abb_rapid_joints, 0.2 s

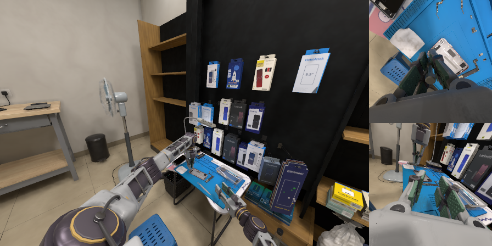R joints 38 -11 -56 49 134 -21 70, 627 330 81, 38 92 -4, 93 -38 0, 34. L joints 54 46 -33 48 53 -92 58, 651 610 73, 0 0 -100, 94 -34 0, 9. Torso joints 44. Camera 88 71 691, 64 69 -33, 73 -68 0
T_ROB_R: MoveAbsJ [38.3,-10.6,-55.9,49.1,134.1,-20.6,69.8], vmax, fine, tool0;
T_ROB_R: g_MoveTo 34.2;
T_ROB_L: MoveAbsJ [53.6,46.4,-33.3,47.6,53.1,-92.4,57.9], vmax, fine, tool0;
T_ROB_L: g_MoveTo 8.6;
Set_torso [44.4];

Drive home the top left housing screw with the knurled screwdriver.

T_ROB_R: MoveAbsJ [38.4,-10.6,-55.9,49.0,134.1,-20.7,69.7], vmax, fine, tool0;
T_ROB_L: MoveAbsJ [52.7,45.8,-31.5,47.8,51.4,-92.3,72.2], vmax, fine, tool0;
T_ROB_L: g_MoveTo 0.5;
